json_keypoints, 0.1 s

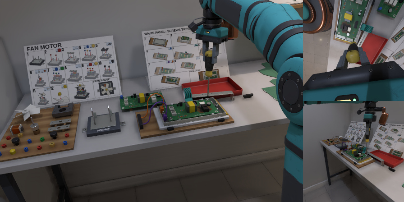R 691 118 224, -2 2 -100, 72 69 0, 31. Camera -210 266 566, 86 9 -50, 5 -100 -8
{"arm": {"points": [693.5, 114.9, 343.6, 672.3, 99.9, 223.7, 709.0, 135.2, 223.6]}}

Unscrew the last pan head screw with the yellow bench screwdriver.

{"arm": {"points": [690.9, 114.5, 343.4, 679.4, 115.8, 223.6, 699.4, 119.1, 223.4]}}
